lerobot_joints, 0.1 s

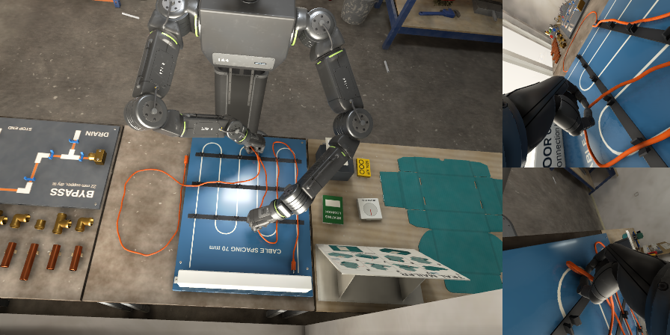R joints 77 13 -130 115 25 -25 21, 269 73 19, 24 11 -97, -42 91 0, 0, tips 15 31 91, 16 44 91, 6 38 53, -8 35 48, -18 35 43. L joints 57 32 -75 74 90 -46 -66, 570 84 52, 25 0 -97, 0 100 0, 0, tips 14 -32 91, 16 -45 92, 6 -37 55, -8 -35 49, -18 -34 44. Torso joints 782. Base. Camera 914 -16 1137, -46 6 -89, -3 100 9
{"right_j1.pos": 76.8, "right_j2.pos": 13.5, "right_j3.pos": -129.5, "right_j4.pos": 115.3, "right_j5.pos": 24.6, "right_j6.pos": -25.4, "right_j7.pos": 20.7, "right_grip.pos": 0, "right_thumb_x.pos": 15.0, "right_thumb_y.pos": 30.6, "right_thumb_z.pos": 90.7, "right_index_x.pos": 15.8, "right_index_y.pos": 43.9, "right_index_z.pos": 91.5, "right_middle_x.pos": 5.7, "right_middle_y.pos": 37.6, "right_middle_z.pos": 52.7, "right_ring_x.pos": -8.1, "right_ring_y.pos": 35.0, "right_ring_z.pos": 47.6, "right_little_x.pos": -18.2, "right_little_y.pos": 34.9, "right_little_z.pos": 43.0, "left_j1.pos": 56.6, "left_j2.pos": 31.8, "left_j3.pos": -75.3, "left_j4.pos": 74.2, "left_j5.pos": 89.8, "left_j6.pos": -46.3, "left_j7.pos": -66.0, "left_grip.pos": 0, "left_thumb_x.pos": 14.3, "left_thumb_y.pos": -31.7, "left_thumb_z.pos": 91.1, "left_index_x.pos": 15.8, "left_index_y.pos": -44.8, "left_index_z.pos": 92.0, "left_middle_x.pos": 5.5, "left_middle_y.pos": -37.4, "left_middle_z.pos": 54.6, "left_ring_x.pos": -8.0, "left_ring_y.pos": -35.2, "left_ring_z.pos": 48.5, "left_little_x.pos": -18.5, "left_little_y.pos": -34.3, "left_little_z.pos": 44.0, "t1.pos": 781.6, "forward.pos": 0.0, "left.pos": 0.0, "turn_left.pos": 0.0}

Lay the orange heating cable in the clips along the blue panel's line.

{"right_j1.pos": 72.0, "right_j2.pos": 15.1, "right_j3.pos": -125.4, "right_j4.pos": 116.9, "right_j5.pos": 21.5, "right_j6.pos": -33.2, "right_j7.pos": 24.3, "right_grip.pos": 0, "right_thumb_x.pos": 15.8, "right_thumb_y.pos": 40.1, "right_thumb_z.pos": 86.0, "right_index_x.pos": 17.8, "right_index_y.pos": 35.3, "right_index_z.pos": 86.8, "right_middle_x.pos": 5.7, "right_middle_y.pos": 37.1, "right_middle_z.pos": 53.1, "right_ring_x.pos": -8.9, "right_ring_y.pos": 35.7, "right_ring_z.pos": 47.0, "right_little_x.pos": -17.8, "right_little_y.pos": 34.2, "right_little_z.pos": 43.6, "left_j1.pos": 57.0, "left_j2.pos": 32.1, "left_j3.pos": -75.3, "left_j4.pos": 75.0, "left_j5.pos": 89.6, "left_j6.pos": -46.6, "left_j7.pos": -65.3, "left_grip.pos": 0, "left_thumb_x.pos": 15.2, "left_thumb_y.pos": -37.3, "left_thumb_z.pos": 87.9, "left_index_x.pos": 16.7, "left_index_y.pos": -40.1, "left_index_z.pos": 89.2, "left_middle_x.pos": 5.5, "left_middle_y.pos": -37.4, "left_middle_z.pos": 54.8, "left_ring_x.pos": -8.1, "left_ring_y.pos": -35.2, "left_ring_z.pos": 48.6, "left_little_x.pos": -17.9, "left_little_y.pos": -34.9, "left_little_z.pos": 43.3, "t1.pos": 781.4, "forward.pos": 0.1, "left.pos": 0.0, "turn_left.pos": 0.0}
